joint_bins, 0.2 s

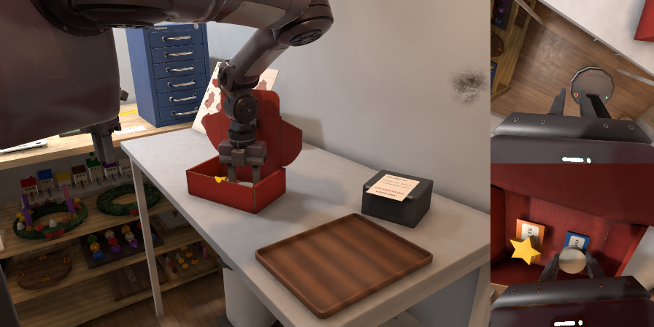R joints 83 11 -114 74 -63 0 134, 499 -42 34, 0 0 -100, 34 -94 -1, 48. L joints 91 72 -111 130 -74 -13 147, 325 268 120, 0 0 -100, 0 -100 0, 25. Torso joints 871. Base. Camera -201 -569 441, 75 56 -36, 58 -81 -5

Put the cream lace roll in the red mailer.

128 128 128 128 128 128 128 147 128 128 128 128 128 128 128 59 128 128 128 128
